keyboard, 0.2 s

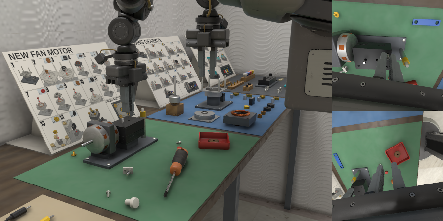R 114 148 943, 0 100 0, 92 0 -40, 18. L -108 238 904, 0 100 0, 64 0 77, 8. Base. Camera 345, 0 26 96, 100 1 0

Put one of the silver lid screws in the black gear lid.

L> a1 x7
